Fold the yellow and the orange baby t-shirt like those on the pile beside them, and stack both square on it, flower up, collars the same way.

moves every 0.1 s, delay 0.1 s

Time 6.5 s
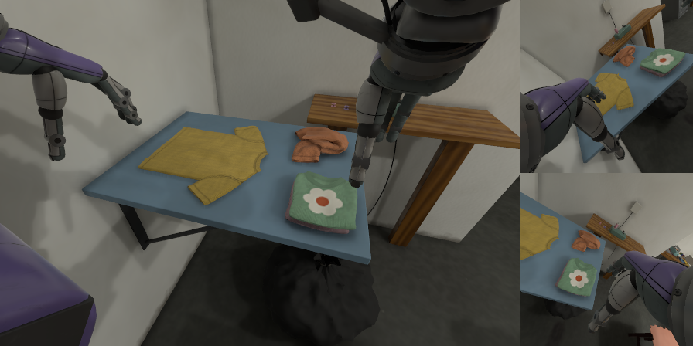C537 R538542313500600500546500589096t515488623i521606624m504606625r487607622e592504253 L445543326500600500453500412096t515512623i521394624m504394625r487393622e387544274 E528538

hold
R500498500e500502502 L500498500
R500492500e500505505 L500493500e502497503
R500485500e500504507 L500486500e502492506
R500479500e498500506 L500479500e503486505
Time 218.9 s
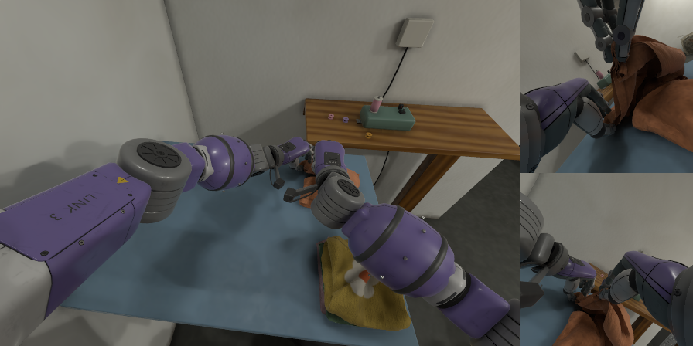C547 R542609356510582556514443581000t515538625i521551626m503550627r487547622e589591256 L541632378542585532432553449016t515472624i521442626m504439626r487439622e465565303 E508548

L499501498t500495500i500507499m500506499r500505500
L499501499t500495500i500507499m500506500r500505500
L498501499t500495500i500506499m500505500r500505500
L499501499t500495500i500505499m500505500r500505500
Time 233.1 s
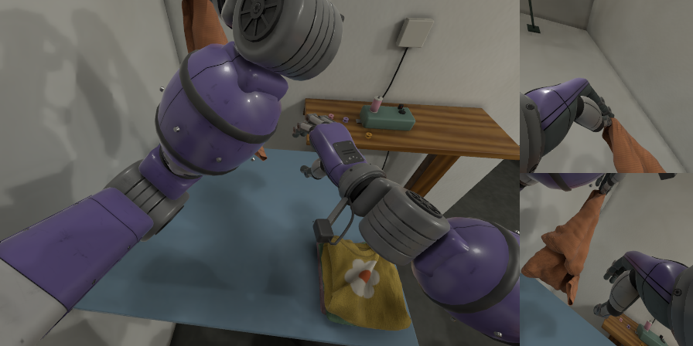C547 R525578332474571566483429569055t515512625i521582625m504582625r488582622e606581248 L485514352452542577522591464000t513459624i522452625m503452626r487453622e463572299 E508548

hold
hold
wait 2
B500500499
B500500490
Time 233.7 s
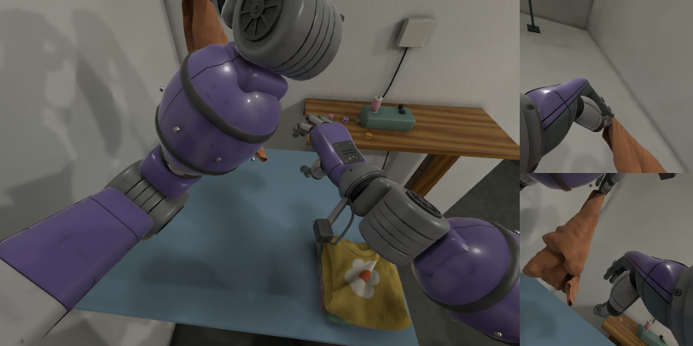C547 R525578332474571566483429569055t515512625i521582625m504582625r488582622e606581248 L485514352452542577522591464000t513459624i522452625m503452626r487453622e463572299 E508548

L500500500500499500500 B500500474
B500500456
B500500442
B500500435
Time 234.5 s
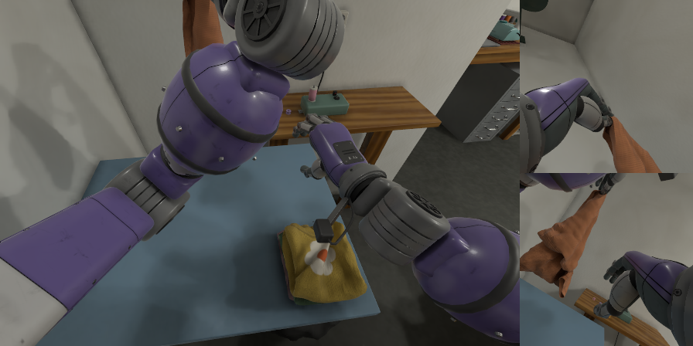C547 R525578332474571566483429569055t515512625i521582625m504582625r488582622e606581246 L485514352451542577523591464000t513459624i522452625m503452626r487453622e465572300 E508548

B500500486
L499500500500501500500
hold
hold
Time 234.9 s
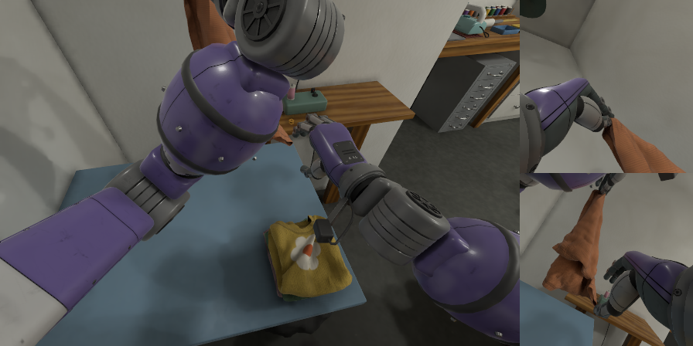C547 R525578332474571566483429569055t515512625i521582625m504582625r488582622e606581248 L485514352452542577522591464000t513459624i522452625m503452626r487453622e463572299 E508548

L501500500
hold
hold
hold
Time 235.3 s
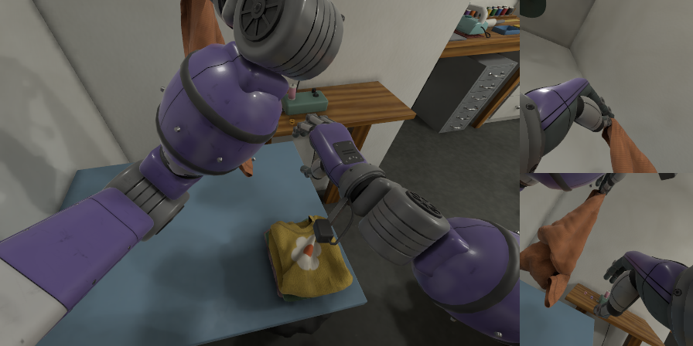C547 R525578332474571566483430569055t515512625i521582625m504582625r488582622e606581248 L485514352452542577522591464000t513459624i522452625m503452626r487453622e463572299 E508548

hold
hold
hold
hold
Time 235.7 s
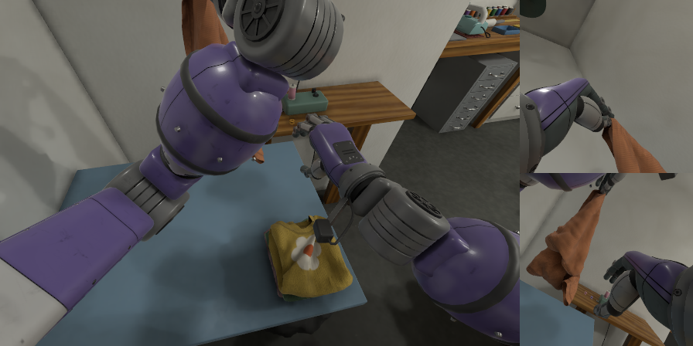C547 R525578332474571566483429569055t515512625i521582625m504582625r488582622e606581248 L485514352452542577522591464000t513459624i522452625m503452626r487453622e463572299 E508548

R501500501 L500500500500503500500
R501500503499499500500 L500501500500506500500
R502500504498499501500 L500501501500508500500
R502499505498499501500 L500501501500509500500
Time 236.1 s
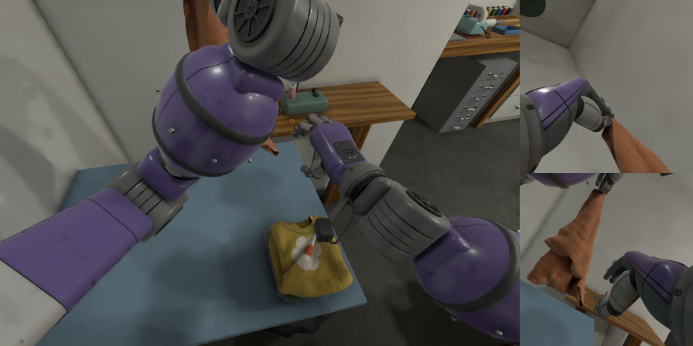C547 R525578333474571565483430569055t515512625i521582625m504582625r488582622e606581249 L485515352456542579520591463000t513459624i522452625m503452626r487453622e461573299 E508548

R502499505498499501500 L501500501500511500500
R502500506498499501500 L501501501500512500500
R503500506497499501500 L501501501500513500500
R503500507497499500500 L500501501500513500500
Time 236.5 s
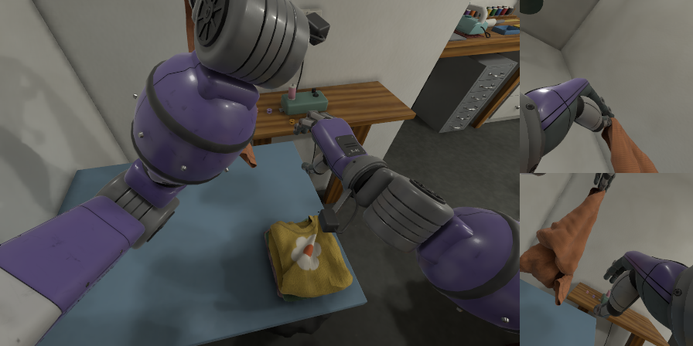C547 R526578335471573562483432571055t515512625i521582625m504582625r488582622e607579250 L486515353469542585514591460000t513460624i522452625m503452626r487453622e457576297 E508548

R503499507497499500500 L501501502500514500500e481505496
R503500507497499501500 L501501502500515500500
R503500508497499501500 L501501502500516500500
R503500508497499501500 L501502502500517500500
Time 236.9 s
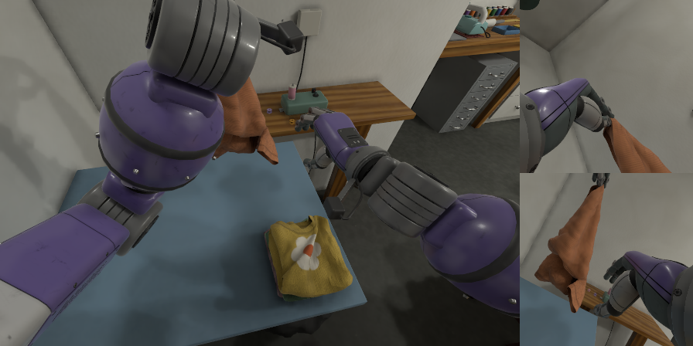C547 R528578338470575559482435574055t515512625i521582625m504582625r488582622e608576252 L487515353487543590506590458000t513459624i522452625m503451626r487453622e449578295 E508548

R503499508497498501500 L500501502501518500500t509458475
R503500509496498501500 L500501502501518500500t509460476
R503500509496499501500 L501501503500518500500
R504500509496499501500 L501502503500518500500
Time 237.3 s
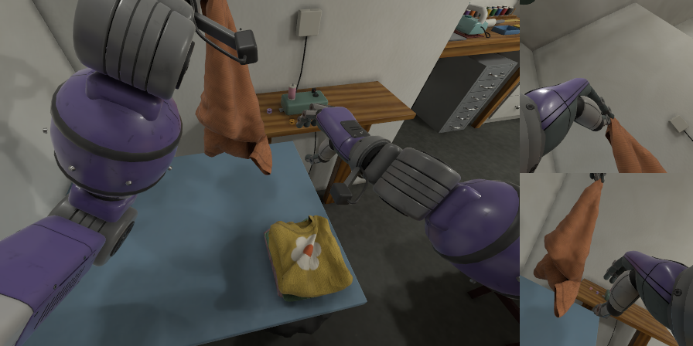C547 R529578342468578554481439577055t515512625i521582625m504582625r488582622e609573254 L488516354510542590495591458000t512457623i522452625m504454625r487453622e439580292 E508548

R504499509497498502500 L501502503500518500500
R504500509497498502500 L501502503500518499500
R504500509496499501500 L502501504500518499500
R503500508496499501500 L501502504500518500500
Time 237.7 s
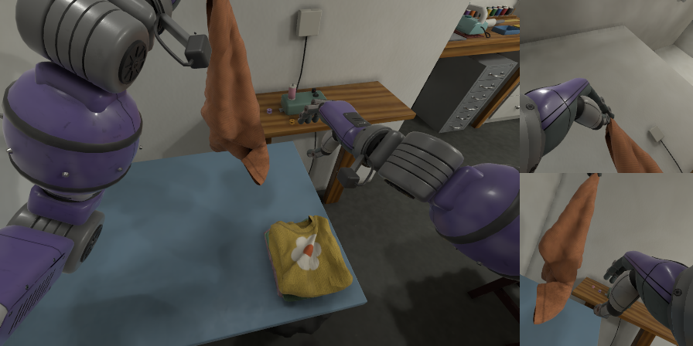C547 R530578345465579550481442579055t515512625i521582625m504582625r488582622e610571256 L490516355530542586486591461000t512454622i522452625m503453625r487453622e430579289 E508548

R503499508496499501500 L501501503500518500500
R503500508497498501500 L501501503500517500500
R503500508497498501500 L502501503500517500500
R504500508497499501500 L502502503500516500500
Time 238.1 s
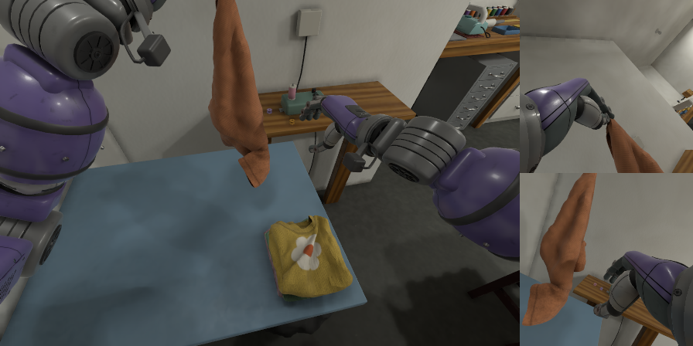C547 R531578348463582544480446582055t515512625i521582625m504582625r488582622e610567259 L491517356553542574475591466000t512453622i522452625m503453625r487453622e415572285 E508548

R503499507497499501500 L502502503500515500500
R503499507497499501500 L502501503499515500500
R503500506497499501500 L501501503499514500500
R503500506498499501500 L500501503500512499500
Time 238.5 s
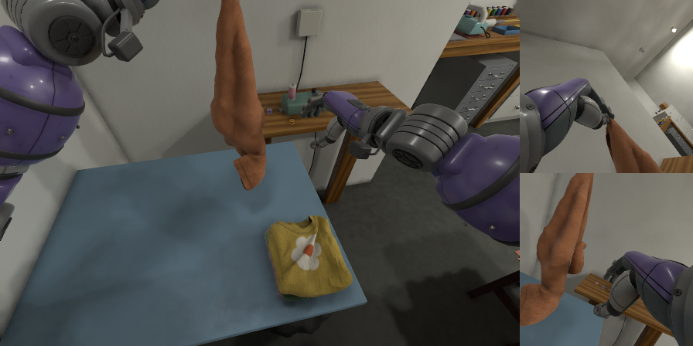C547 R532578351461583540479450584055t515512625i521582625m504582625r488582622e610564261 L493518357567543561468590472000t512452622i522452625m503452626r487453622e406562283 E508548

R502500506498499501500 L500501503500511499500
R502500505e501492504 L501501503499510500500e501494504
R501499504498499500500e501493504 L502500502499509500500
R502500504e500495503 L502500501500508500500
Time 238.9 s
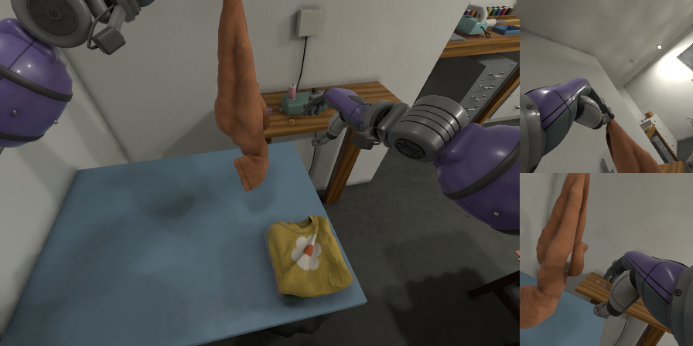C547 R533578353460584537479452585055t515512625i521582625m504582625r488582622e611561262 L493518358575543550465590476000t512452622i522453625m503452626r487453622e405559284 E508548

L502500500500505500500
L501500500
hold
hold
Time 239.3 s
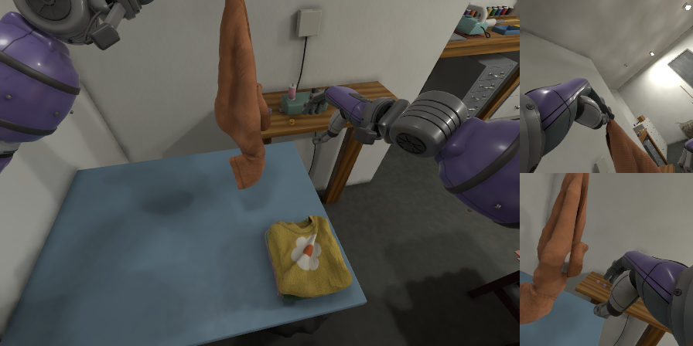C547 R533578354459584536478453585055t515512625i521582625m504582625r488582622e611561263 L493518358578543546463591479000t512452622i522453625m503452626r487453622e407561286 E508548

hold
hold
hold
hold
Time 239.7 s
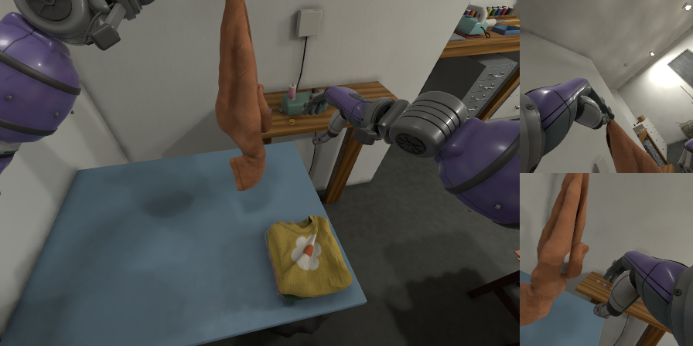C547 R533578354459584536478453585055t515512625i521582625m504582625r488582622e611561263 L493518358578543546463590479000t512452622i522453625m503452626r487453622e407561286 E508548

hold
hold
hold
hold
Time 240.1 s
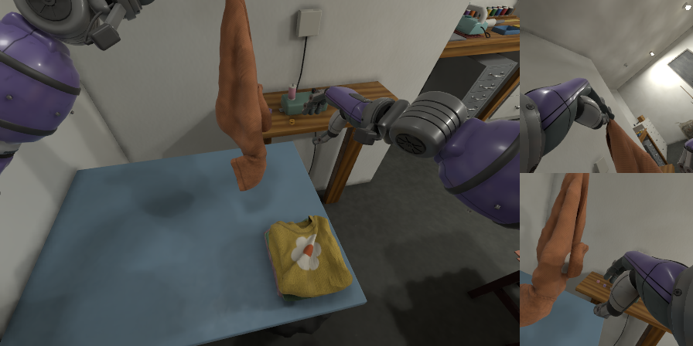C547 R533578354459584536478453585055t515512625i521582625m504582625r488582622e611561263 L493518358578543546463590478000t512452622i522453625m503452626r487453622e407561286 E508548

hold
hold
hold
R500499501499500501500 L500499498500503500500
R499499501498499501500 L499499496500505500500
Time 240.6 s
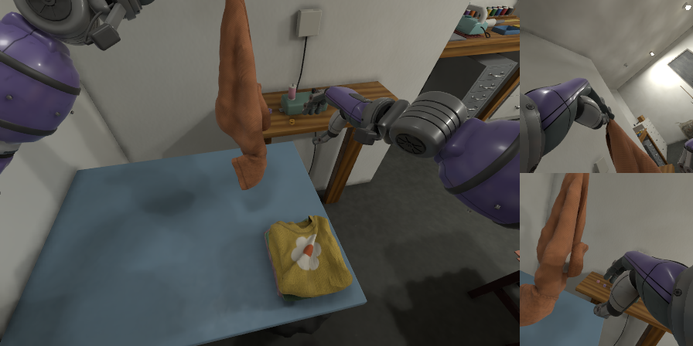C547 R533578354459584536478453585055t515512625i521582625m504582625r488582622e610561263 L493518358578543545463590479000t512452622i522453625m503452626r487453622e408561286 E508548

R498499502498498501500 L499499495500507500500
R498498502498498501500 L499499495500507500500
R498498503498498501500 L500498493500509499500
R498498503498498502500 L499497492500510499500
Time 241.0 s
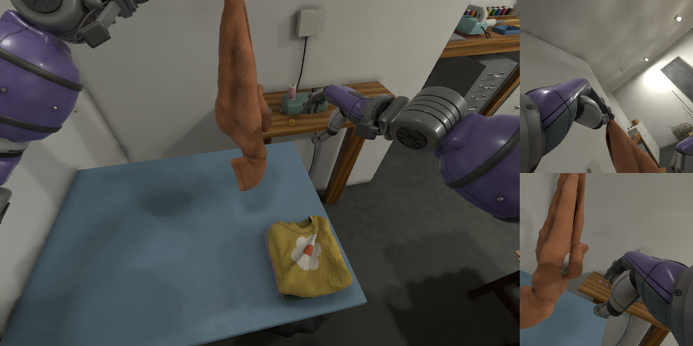C547 R533577355457584532477455586055t515512625i521582625m504582625r488582622e610559264 L493518356582543538461591482000t512452622i522453625m503452626r487453622e411563287 E508548

R498498503498498502500 L500498492500511500500
R498497503497498502500 L499498492500511500500
R497498504497498502500 L500498491500512500500
R497498504497497502500 L499497490500512500500
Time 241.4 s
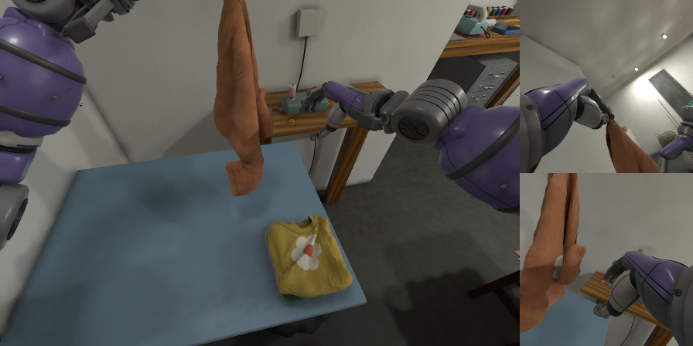C547 R532576356454584528476458587055t515512625i521582625m504582625r488582622e609558266 L493517352587542524460591489000t512452622i522453625m503452626r487453622e415564290 E508548

R497498504497497502500 L500497490500513500500e506495508
R497497504497497502500 L500497490500513500500e507494508
R497497504496498502500 L500497490500513500500
R497496504496497502500 L500497490500513500500
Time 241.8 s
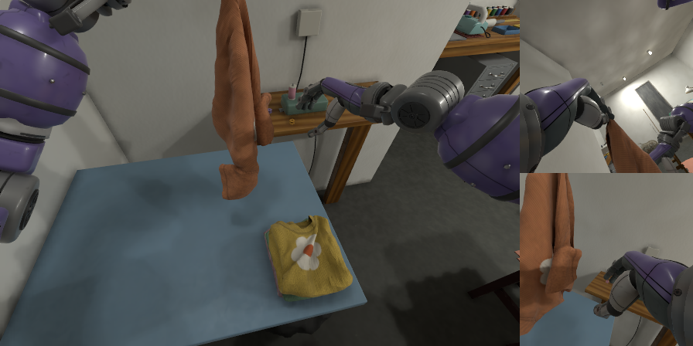C547 R530575357451584522473461588055t515512625i521582625m504582625r488582622e608555269 L493515347590542508458591496000t512452622i522453625m503452626r487453622e418563293 E508548

R497499503497497502500 L500498491500513501500
R497498504497497502500 L500498491500513500500
R497498504497498502500 L500497491500512500500
R498497504497498502500 L500498490499512500500
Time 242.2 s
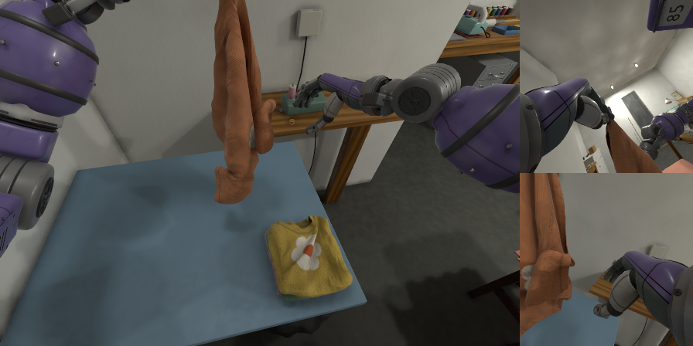C547 R529574359447584516471465589055t515512625i521582625m504582625r488582622e606554271 L493515342590542491458591504000t512452622i522453625m503452626r487453622e422561296 E508548

R498497503498498501500 L500498491500511500500
R498498502498498501500 L501498492500510500500
R498498502498498501500 L501498493500509501500
R498498503498498501500 L500498494500508501500
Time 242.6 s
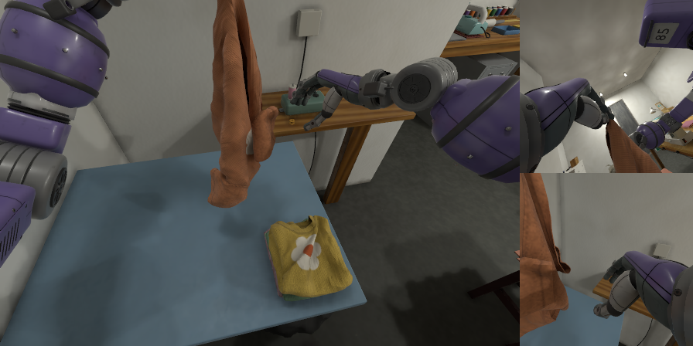C547 R528574360445583511469467589055t515512625i521582625m504582625r488582622e605554273 L493514338588542478459591510000t512452622i522453625m503452626r487453622e426559299 E508548

R498498503498498501500 L500499495500507500500
R498500502498499501500 L500499496500506500500
L500499497500504500500
hold
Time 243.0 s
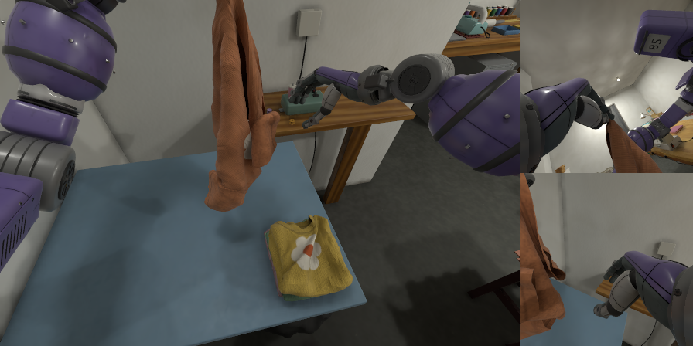C547 R527573361444583508467469589055t515512625i521582625m504582625r488582622e603554274 L493513336585542470460591514000t512452622i522453625m503452626r487453622e428557300 E508548

hold
hold
hold
hold
hold
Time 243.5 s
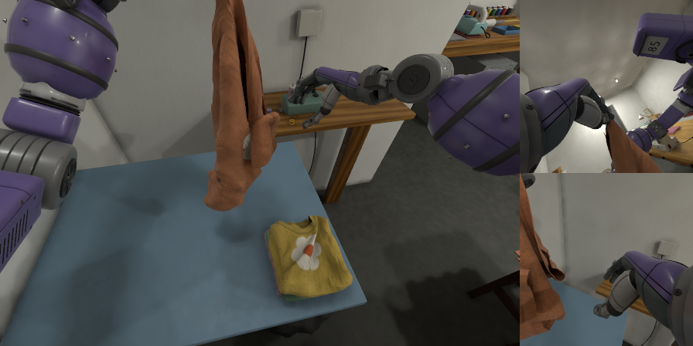C547 R527573361444582508467469589055t515512625i521582625m504582625r488582622e604554274 L493513336585542469460591515000t512452622i522453625m503452626r487453622e428557300 E508548

hold
hold
hold
hold
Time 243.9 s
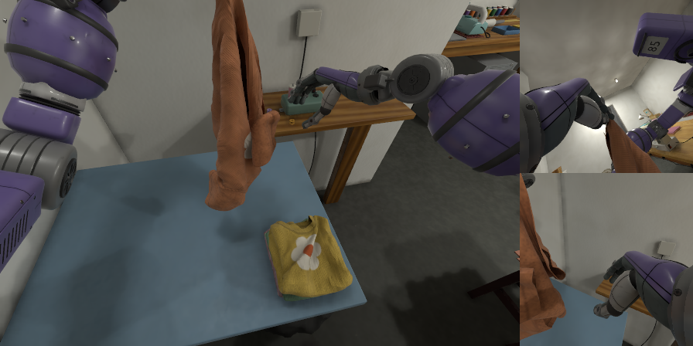C547 R527573361444583508467469589055t515512625i521582625m504582625r488582622e604554274 L493513336585542469460591515000t512452622i522453625m503452626r487453622e428557301 E508548

hold
hold
hold
hold
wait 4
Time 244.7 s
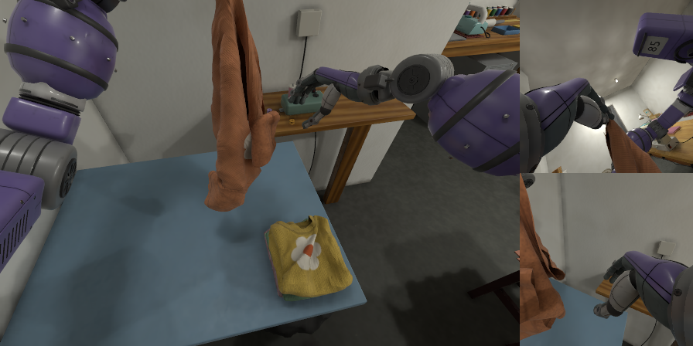C547 R527573361444583508467469589055t515512625i521582625m504582625r488582622e604554274 L493513336585542469460591515000t512452622i522453625m503452626r487453622e428557300 E508548

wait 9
R497498499499499502500t500505500i500495500m500495500r500495500
R494496498498498503500
R491495498498497504500i500495500m500495500r500495500
R488494498497497505500t500501500i500499500m500500501
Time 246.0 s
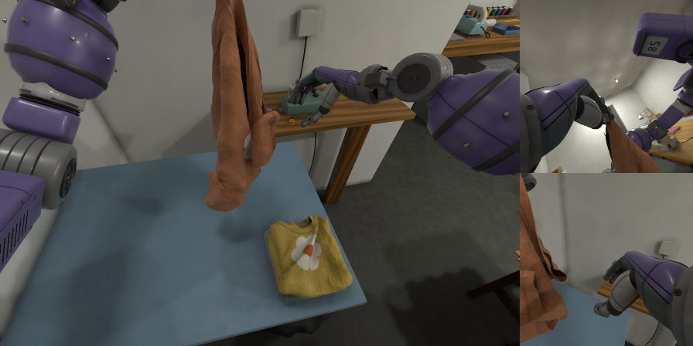C547 R525572360442581506467470589047t515516625i521578625m504578625r488578622e603554275 L493513336585542469460591515000t512452622i522453625m503452626r487453622e428557300 E508548

R486494497496496506500t501510499i500495500m500498500
R486492497496496506500t500501500i500498500
R485492497496496506500t500507499i500495499m500496499e493499506
R484492497496495506500t499497500i500501500m500499500e493499506
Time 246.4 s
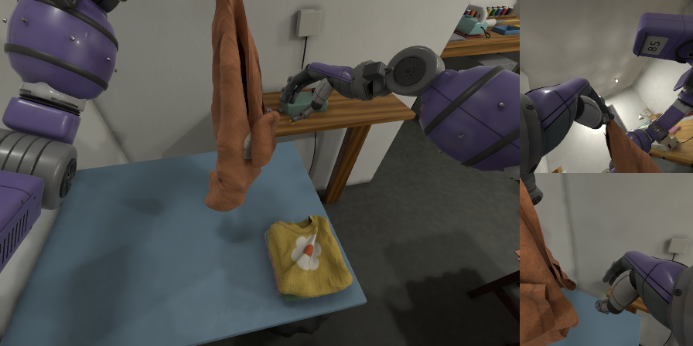C547 R520569359435576498464471589039t516521624i521574625m504576625r488576622e599555277 L493513336585542469460591515000t512452622i522453625m503452626r487453622e428557300 E508548

R484492497496495507500
R485493497496496507500
R487493497496497506500
R488494497497496505500
